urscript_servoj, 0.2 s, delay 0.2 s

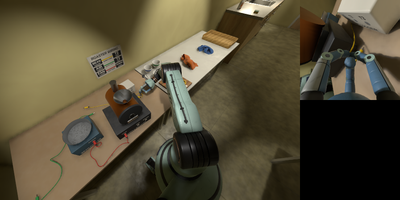R joints 38 76 55 -125 -93 -148, 507 -177 64, 13 90 -42, 0 -42 -91, 7, tips 0 -9 142, 1 4 142, 18 -10 95. Torso joints 281. Base. Camera 25 160 772, 42 -40 -82, -68 -73 0
servoj([0.6569, 1.3191, 0.9628, -2.1760, -1.6171, -2.5914])
rq_move(243)
set_thumb([0.000, -0.009, 0.142])
set_index([0.001, 0.004, 0.142])
set_middle([0.018, -0.010, 0.095])
set_torso([0.281])
set_base([0.000, 0.000, 0.0000])

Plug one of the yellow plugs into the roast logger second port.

servoj([0.6847, 1.2309, 1.0215, -2.2965, -1.4740, -2.6086])
rq_move(255)
set_thumb([0.000, -0.004, 0.139])
set_index([0.001, 0.000, 0.141])
